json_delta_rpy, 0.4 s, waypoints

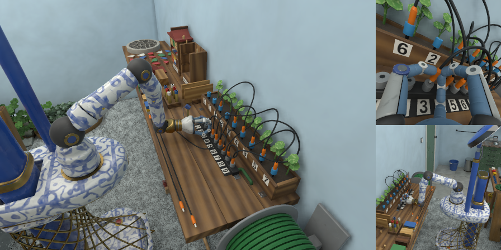R 654 84 74, 97 -26 -3, -26 -97 -2, 7, tips 0 -12 131, 8 8 132, -3 10 131. Base. Camera 278 -726 750, 24 76 -61, 95 -32 -3

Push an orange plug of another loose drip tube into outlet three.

{"arm": {"position": {"x": 1.4, "y": -2.1, "z": -7.8}, "grip": 0.08, "thumb": {"thumb_x": 0.0, "thumb_y": 21.0, "thumb_z": -15.1}, "index": {"index_x": -23.0, "index_y": -17.5, "index_z": -25.5}, "middle": {"middle_x": 18.0, "middle_y": -18.0, "middle_z": -24.5}}}
